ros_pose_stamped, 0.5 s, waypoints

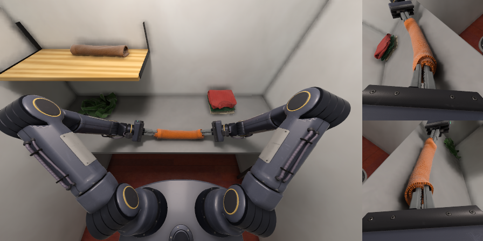R 432 -121 856, 16 89 -42, 70 20 68, 4. L 431 157 856, 15 -89 -43, -59 26 -76, 4. Base. Head 0 52. Camera 48 0 1468, 61 0 -79, 0 -100 0
right_pose: {position: {x: 0.4315, y: -0.1208, z: 0.8559}, orientation: {x: -0.364, y: -0.761, z: -0.517, w: 0.145}}
right_gripper: {position: 0.0037}
left_pose: {position: {x: 0.4315, y: 0.1569, z: 0.8558}, orientation: {x: 0.304, y: -0.787, z: 0.525, w: 0.108}}
left_gripper: {position: 0.0044}
base: {forward: 0.0000, left: 0.0000, turn_left: 0.000}
head: {pan: 0.000, tilt: 0.908}

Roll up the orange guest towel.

right_pose: {position: {x: 0.4295, y: -0.1208, z: 0.8399}, orientation: {x: -0.521, y: -0.708, z: -0.453, w: 0.150}}
right_gripper: {position: 0.0000}
left_pose: {position: {x: 0.4295, y: 0.1549, z: 0.8398}, orientation: {x: 0.460, y: -0.750, z: 0.464, w: 0.103}}
left_gripper: {position: 0.0000}
base: {forward: 0.0001, left: 0.0001, turn_left: 0.000}
head: {pan: 0.002, tilt: 0.906}
